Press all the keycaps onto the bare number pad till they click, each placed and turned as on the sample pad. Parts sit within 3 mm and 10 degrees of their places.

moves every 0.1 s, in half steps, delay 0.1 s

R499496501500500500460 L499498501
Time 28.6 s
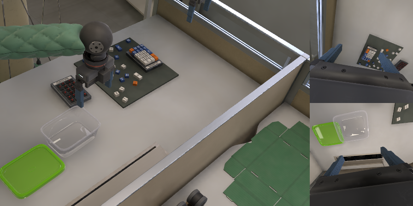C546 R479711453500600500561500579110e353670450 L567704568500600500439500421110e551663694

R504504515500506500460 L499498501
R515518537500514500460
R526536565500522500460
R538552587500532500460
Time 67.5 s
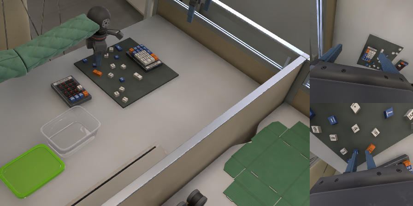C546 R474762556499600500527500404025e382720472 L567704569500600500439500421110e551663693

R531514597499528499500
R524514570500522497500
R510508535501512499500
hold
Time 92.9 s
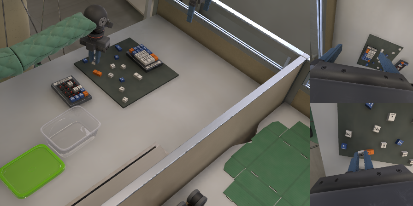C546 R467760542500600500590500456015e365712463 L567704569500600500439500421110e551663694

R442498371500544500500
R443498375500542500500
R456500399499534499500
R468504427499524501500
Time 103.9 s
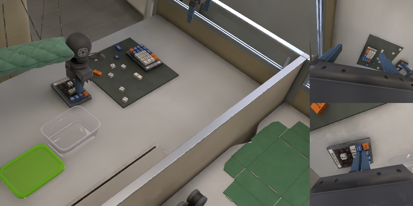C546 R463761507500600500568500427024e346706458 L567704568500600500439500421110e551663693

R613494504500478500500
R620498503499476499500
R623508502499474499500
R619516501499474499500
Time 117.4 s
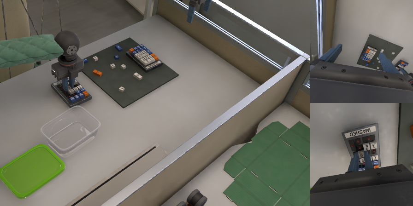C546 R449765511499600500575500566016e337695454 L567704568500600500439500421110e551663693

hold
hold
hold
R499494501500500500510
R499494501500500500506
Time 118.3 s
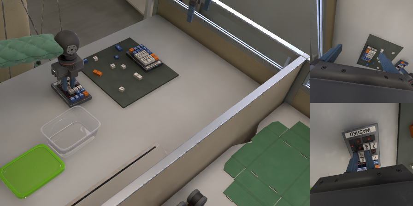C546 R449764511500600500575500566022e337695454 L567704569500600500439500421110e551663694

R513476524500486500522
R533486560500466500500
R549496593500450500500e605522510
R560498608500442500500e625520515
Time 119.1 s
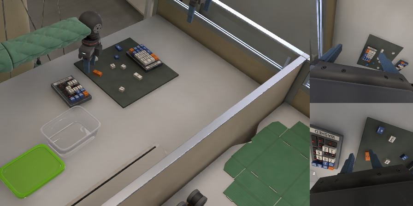C546 R469761546500600500517500599044e377700461 L567704569500600500439500421110e551663693

R560498611501438499500
R560498608500440500500
R560500611500438500500
R560508611501438499500
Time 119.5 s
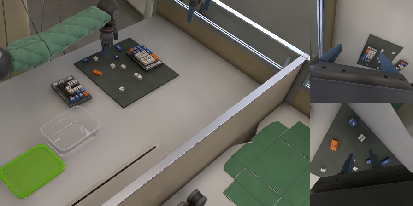C546 R481761567499600500476500597044e397701469 L567704569500600500439500421110e551663694

R551512594501448499500
R539512574501458499500
R523510548501472499500
R509504520
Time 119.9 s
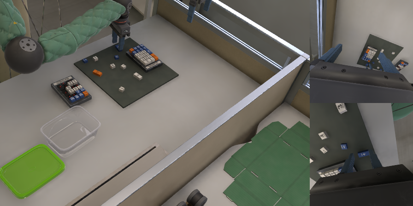C546 R492765586500600500442500582044e420701483 L567704569500600500439500421110e551663693

R500498503
hold
R497496500500500500500
R497504500
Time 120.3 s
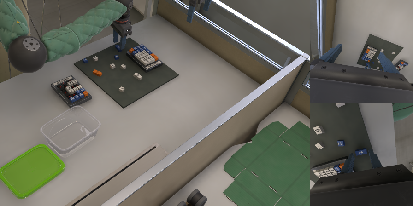C546 R492765587500600500441500581044e421701483 L567704569500600500439500421110e551663693

R499520499
R497522497
R496510499
hold
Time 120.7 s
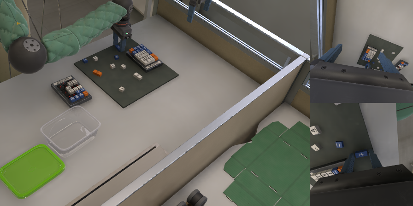C546 R492769587500600500441500581044e420702484 L567704569500600500439500421110e551663693

hold
R497498500500500500495
R500496500
hold
R497496500499500499495
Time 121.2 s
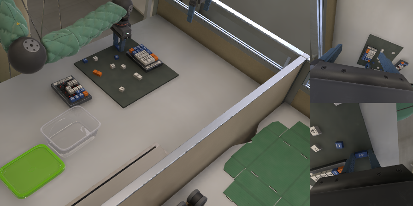C546 R492769587500600500441500581039e420702484 L567704569500600500439500421110e551663693

hold
R497498500500500500495
hold
hold
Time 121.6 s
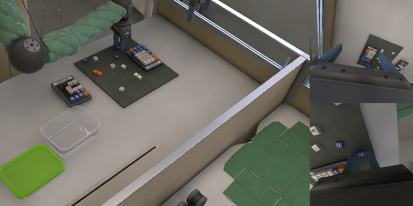C546 R492768587500600500441500581035e420702484 L567704569500600500439500421110e551663693

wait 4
R499498499
hold
hold
hold
R496484499
R493468493500508500500
R480458466500536500500e469498475
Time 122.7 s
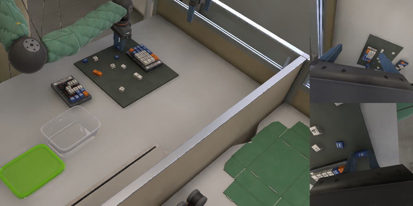C546 R492767586500600500441500581035e420702484 L567704569500600500439500421110e551663693

R462456438500568500500e437510459
R451470419501586499500
R448490413500592500500
R449498412500596500500
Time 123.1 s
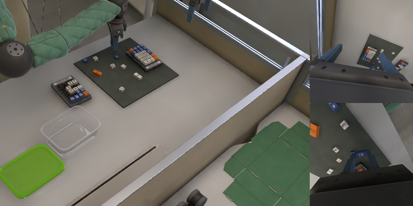C546 R484760572501600500489500599035e403703473 L567704569500600500439500421110e551663693

R449500412499598501500
R449498412499598501500
R448498410500598500500
R446498412500598500500
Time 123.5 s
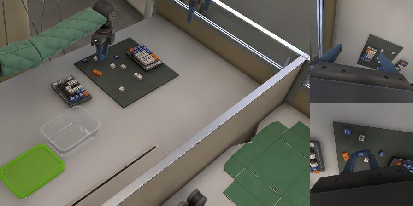C546 R474760553500600500558500581035e381706465 L567704569500600500439500421110e551663694

R445498410500598500500
R446498412500598500500
R449498412500596500500
R449498412499596501500
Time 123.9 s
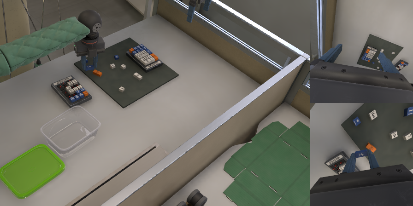C546 R464760537500600501595500530035e363707461 L567704569500600500439500421110e551663694

R448498410499598501500
R449498412499598499500
R451500416499594499500
R459502433500576500500
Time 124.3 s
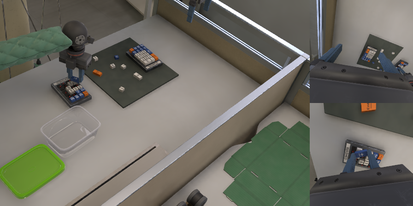C546 R452760515500600500588500452035e337706458 L567704569500600500439500421110e551663694

R470504448500556500500
R484504473499530501500
hold
hold
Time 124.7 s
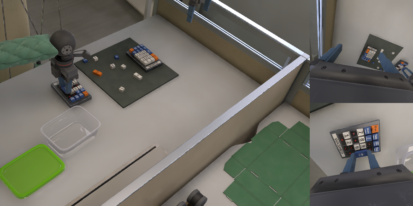C546 R447761506500600500566500425035e330704458 L567704569500600500439500421110e551663694

hold
hold
hold
R499496504
hold
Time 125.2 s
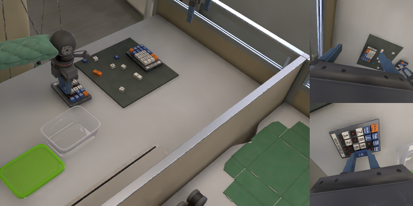C546 R447761506500600500566500425035e330705458 L567704568500600500439500421110e551663693

hold
hold
R499504501
R499512501
R499518501
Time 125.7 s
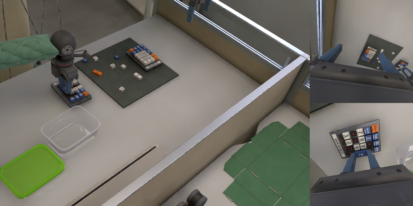C546 R447762506499600500566500425035e330705458 L567704568500600500439500421110e551663693

R499518501
R499518501
R499518501
R500508503
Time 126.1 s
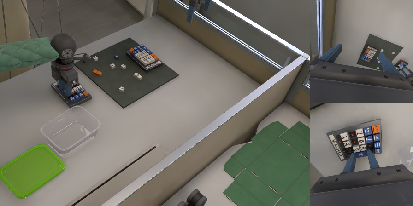C546 R447764506500600500566500425035e330706459 L566704569500600500439500421110e551663693

R499498501
R499494501
hold
hold
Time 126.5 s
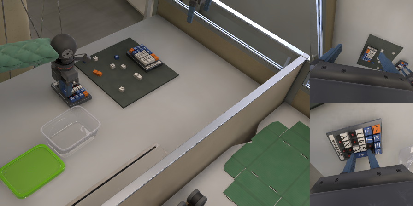C546 R447765506499600500566500425035e330706459 L567704568500600500439500421110e551663693

hold
R499496501
hold
hold
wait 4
